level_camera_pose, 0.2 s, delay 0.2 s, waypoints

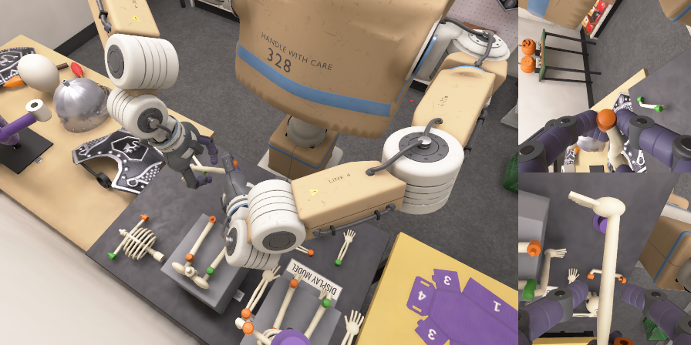R -108 566 345, 31 94 14, 26 -23 94, 26, tips 0 -22 146, 0 21 146. L -56 541 341, -20 45 87, 36 86 -36, 10, tips 0 16 146, 0 -11 146. Base. Camera 832, 0 86 51, 100 0 0
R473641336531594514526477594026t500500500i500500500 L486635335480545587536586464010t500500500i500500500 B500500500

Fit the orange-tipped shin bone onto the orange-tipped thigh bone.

R468634336540591508530479593027t500499500 L486635335480545587536586464000t500488495i500519491 B500501500
